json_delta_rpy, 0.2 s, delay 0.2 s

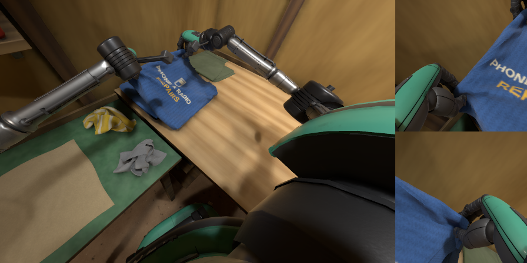R 695 -331 967, 47 10 -88, 85 21 48, 3, tips 17 41 123, 23 60 126, 4 58 126, -13 50 121, -27 52 109. L 618 -100 963, 39 -5 -92, -91 13 -39, 0, tips 15 -45 121, 16 -60 126, 4 -58 125, -13 -51 122, -28 -53 109. Base. Head -32 46. Camera 139 -42 1247, 47 -36 -81, -52 -85 9

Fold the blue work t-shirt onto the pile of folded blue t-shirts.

{"right": {"position": {"x": 8.6, "y": 2.5, "z": -2.4}, "rotation": {"roll": 0.4, "pitch": -0.8, "yaw": -0.5}, "grip": 0.00}, "left": {"position": {"x": 8.8, "y": 3.9, "z": -2.5}, "rotation": {"roll": 0.0, "pitch": -0.7, "yaw": 0.2}}}
